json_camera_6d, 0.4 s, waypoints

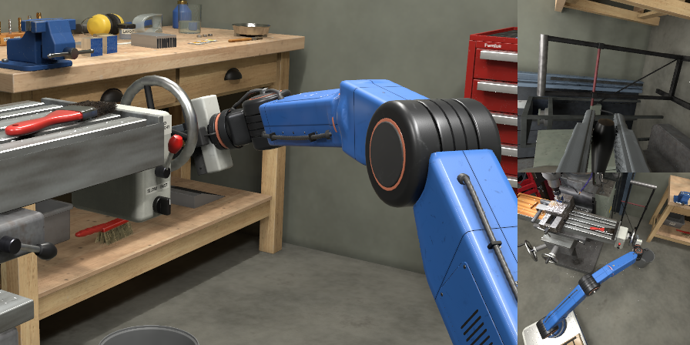R -211 -41 1564, -85 17 49, 23 97 7, 23. Camera 1186, 3 -97 -25
{"arm": {"position": [-0.211, -0.041, 1.564], "rotation": [0.466, -0.178, 0.867, 0.233, 0.970, 0.074], "gripper": 0.023}}

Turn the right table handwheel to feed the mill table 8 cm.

{"arm": {"position": [-0.220, -0.138, 1.546], "rotation": [0.465, -0.182, 0.866, 0.200, 0.975, 0.097], "gripper": 0.020}}
